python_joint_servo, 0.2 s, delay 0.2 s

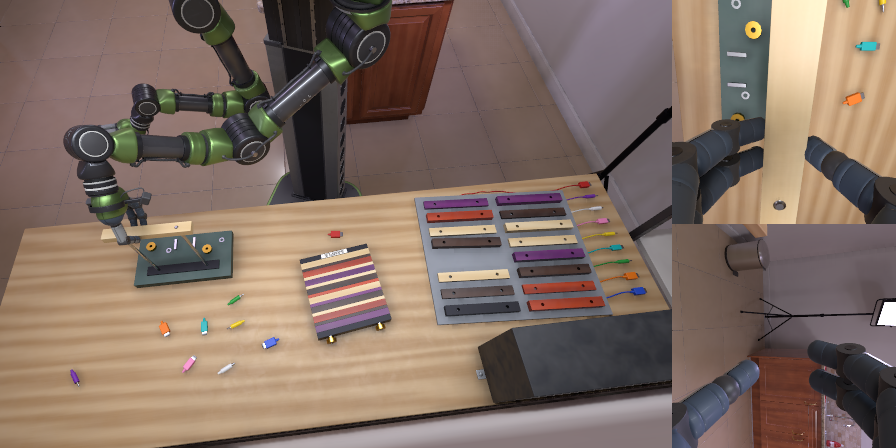R joints 50 -20 135 0 -80 0, 359 -553 967, 62 -74 -26, 17 -20 97, 34, tips 0 -26 146, 12 25 146, -12 25 146. L joints -40 57 69 141 101 48, 643 -153 1128, 5 4 -100, 91 41 6, 22, tips 0 20 145, 12 -19 146, -12 -19 146. Torso joints 608. Base. Camera 878 431 1923, -45 -15 -88, -32 95 0
right.servo_j([0.874, -0.349, 2.356, 0.002, -1.395, -0.005])
right.gripper.move(0.034)
right.move_thumb(0.000, -0.026, 0.146)
right.move_index(0.012, 0.025, 0.146)
right.move_middle(-0.012, 0.025, 0.146)
left.servo_j([-0.700, 0.998, 1.199, 2.453, 1.766, 0.830])
left.gripper.move(0.022)
left.move_thumb(0.000, 0.020, 0.145)
left.move_index(0.012, -0.019, 0.146)
left.move_middle(-0.012, -0.019, 0.146)
torso.move(0.608)
base.move(0.000, 0.000, 0.000)

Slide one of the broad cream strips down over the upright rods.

right.servo_j([0.875, -0.349, 2.356, 0.002, -1.394, -0.006])
right.move_thumb(0.000, -0.026, 0.145)
right.move_index(0.012, 0.024, 0.146)
right.move_middle(-0.012, 0.024, 0.146)
left.servo_j([-0.700, 1.000, 1.203, 2.452, 1.770, 0.827])
left.gripper.move(0.007)
left.move_thumb(0.000, 0.002, 0.138)
left.move_index(0.012, -0.003, 0.139)
left.move_middle(-0.012, -0.003, 0.140)
